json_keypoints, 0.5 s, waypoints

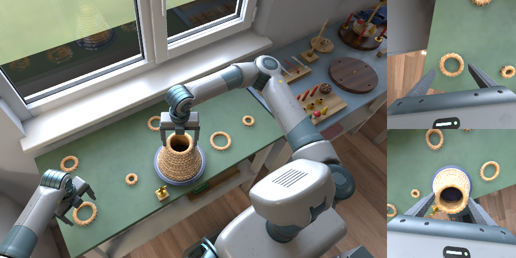R 512 1 189, 0 0 -100, -50 -86 0, 106. L 517 428 56, 0 0 -100, 42 -91 0, 106. Base. Camera 31 286 1131, 45 -32 -83, -53 -85 4
{"right": {"points": [512.3, 0.5, 309.3, 543.3, 55.0, 189.2, 480.0, -53.6, 189.5]}, "left": {"points": [516.7, 427.9, 176.2, 543.0, 370.8, 56.2, 490.1, 484.8, 56.2]}, "base": [0.0, 0.0, 0.000]}

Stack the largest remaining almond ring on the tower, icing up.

{"right": {"points": [512.2, 0.4, 307.9, 546.4, 60.4, 187.7, 476.7, -59.5, 188.1]}, "left": {"points": [516.6, 427.8, 176.2, 542.9, 370.9, 56.2, 490.1, 484.8, 56.3]}, "base": [0.0, -0.1, 0.000]}
